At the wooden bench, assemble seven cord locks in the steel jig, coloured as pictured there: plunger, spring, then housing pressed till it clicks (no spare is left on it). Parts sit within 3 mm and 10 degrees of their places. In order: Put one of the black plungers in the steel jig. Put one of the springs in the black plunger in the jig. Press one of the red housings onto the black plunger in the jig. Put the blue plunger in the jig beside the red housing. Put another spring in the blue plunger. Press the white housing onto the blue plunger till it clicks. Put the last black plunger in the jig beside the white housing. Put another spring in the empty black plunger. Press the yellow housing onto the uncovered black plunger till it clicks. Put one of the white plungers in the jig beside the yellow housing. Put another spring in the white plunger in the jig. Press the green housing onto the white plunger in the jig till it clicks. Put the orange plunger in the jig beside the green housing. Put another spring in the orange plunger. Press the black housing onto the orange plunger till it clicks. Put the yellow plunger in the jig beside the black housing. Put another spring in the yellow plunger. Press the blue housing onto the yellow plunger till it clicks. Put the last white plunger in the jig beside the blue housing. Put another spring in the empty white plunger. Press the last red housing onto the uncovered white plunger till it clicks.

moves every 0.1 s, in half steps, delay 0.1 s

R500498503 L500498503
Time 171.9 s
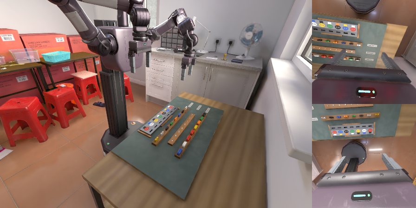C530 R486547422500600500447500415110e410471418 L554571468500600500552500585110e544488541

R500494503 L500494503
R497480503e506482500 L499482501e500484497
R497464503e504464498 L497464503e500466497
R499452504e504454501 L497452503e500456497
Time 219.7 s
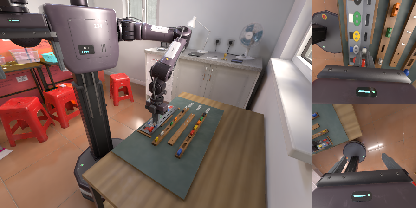C530 R426527341500600500425500434110e351451359 L507617407500600500583500445011e538513464

L499510503
L499510503
L501510502
L500510500
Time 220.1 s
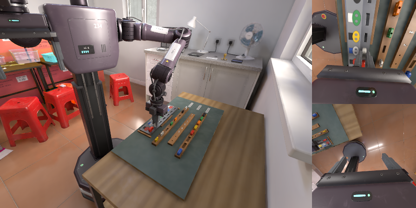C530 R426527341500600500425500434110e351451359 L507620407500600500583500444011e538514464

L499514503
L499518503
L499522503
L499528503
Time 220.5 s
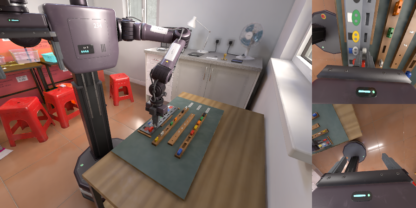C530 R425527341500600500425500434110e351450358 L507620407500600500583500444011e538514464

L499532503
L502500499
L501500502
hold
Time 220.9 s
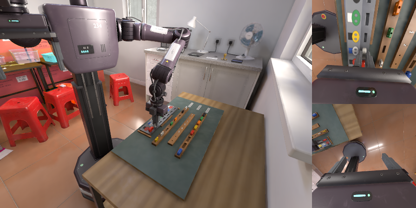C530 R426528340500600500425500434110e352451358 L507620407500600500583500444011e538515464

hold
hold
hold
L498500501500500500512
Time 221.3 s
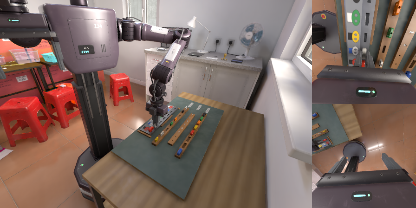C530 R426527341500600500425500434110e351451359 L507620407500600500583500444011e538515464

hold
hold
hold
L499500503
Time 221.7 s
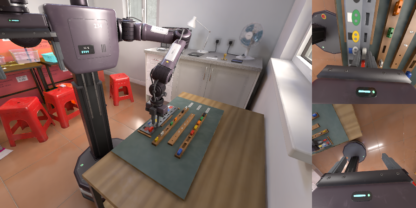C530 R426527341500600500425500434110e351450358 L507620407500600500583500444023e538515464

hold
L499498503
L498486501
L499472503499500498492
L505474507
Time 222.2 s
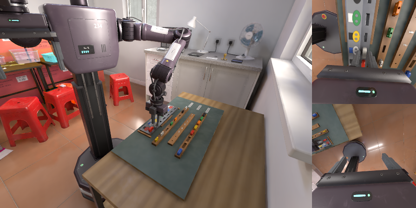C530 R426527341500600500425500434110e351450359 L507618407500600500583500444023e538514464

L512486512
L527494523
L541498535
L553500547
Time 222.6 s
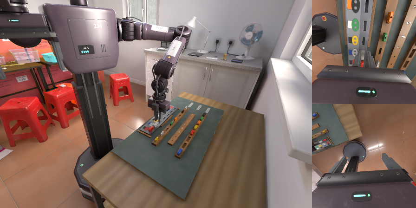C530 R426527340500600500425500434110e351451359 L511615411500600500583499444015e538512469

L563500556e499488568
L567498560e495484570
L569498560
L569500560
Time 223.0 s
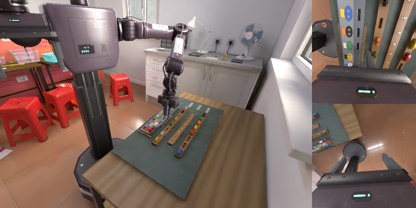C530 R426527341500600500425500434110e351450358 L525615423500600500583500444015e538510484

R498500501 L569500560
L569498560
L568498558
L559498551
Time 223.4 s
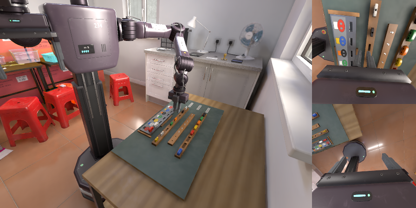C530 R426527341500600500425500434110e351450358 L541615436500600500583500444015e535509498

L549498542
L535508531
L519520520
L508526509
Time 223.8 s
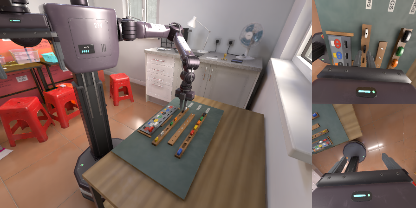C530 R426527341500600500425500434110e351450358 L550617444500600499583500444015e532509505

L501524502
L498516501
hold
hold
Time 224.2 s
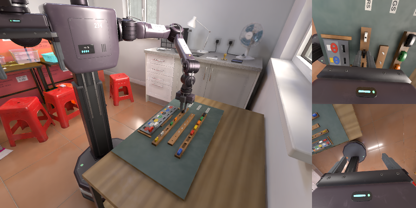C530 R426527341500600500425500434110e351450358 L551622445500600500583500444015e533510504

hold
hold
L497498499
L495498498
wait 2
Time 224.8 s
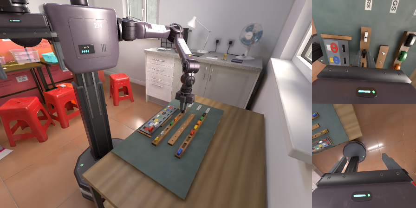C530 R426527341500600500425500434110e351450358 L551622444500600500583500444015e533510503

hold
L498498501500500500496
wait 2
L498498501500500500497
hold
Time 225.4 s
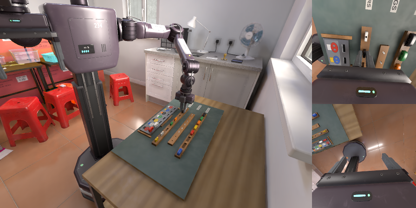C530 R426527341500600500425500434110e351450358 L551622444500600500583500444011e533510503

L498498501500500500497
hold
hold
L497492499500500500506
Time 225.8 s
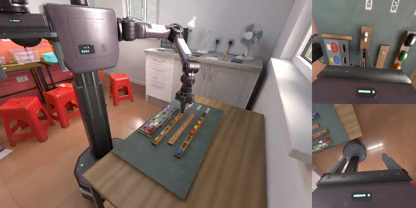C530 R426527341500600500425500434110e351450358 L551621444500600500583500444006e533510503

L497478499
L495466498
L489460494
L477464486e504488498
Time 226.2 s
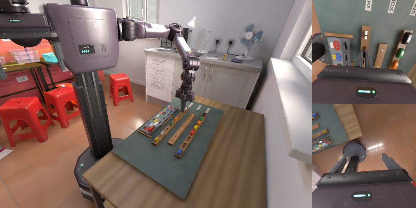C530 R426527341500600500425500434110e351450358 L550616444500600500583500444006e532509505

L463476475
L450488465
L437496455
L428498448
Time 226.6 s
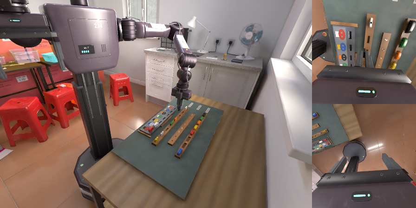C530 R426527341500600500425500434110e351450358 L542612438500600500583500444006e533508503

L425498447
L425498447e519498438
L426498449
L429498452
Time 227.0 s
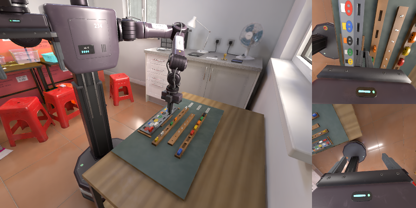C530 R426527341500600500425500434110e351450358 L526612426500600500583500444006e537508492

L439500459
L454504468
L469514478
L483524490
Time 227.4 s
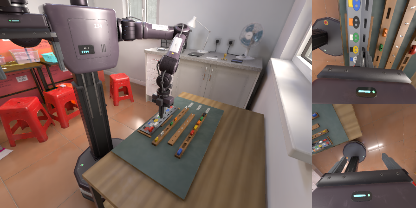C530 R426527341500600500425500434110e351450358 L514613417500600500583500444006e539510479

L493528499
L498524501
L498512501
hold
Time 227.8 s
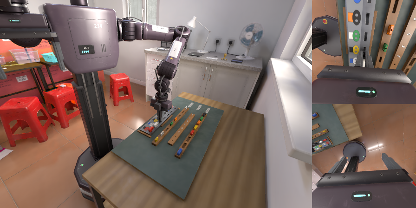C530 R426527341500600500425500434110e351451358 L513619416500600500583500444006e539513476

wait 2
L499500503
L501502502
L501506502
L498510501
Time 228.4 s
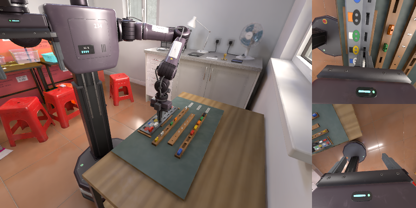C530 R426527341500600500425500434110e351451358 L513619416500600500583500444006e539513476

L498510501
L498510501
hold
hold
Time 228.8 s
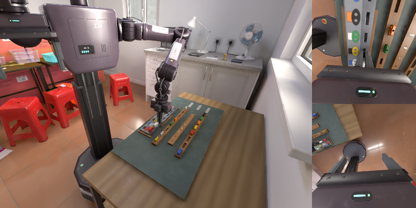C530 R426527341500600500425500434110e351451358 L513621417500600500583500444006e538514475

hold
L498498501500500500510
L498498501500500500509
hold
hold
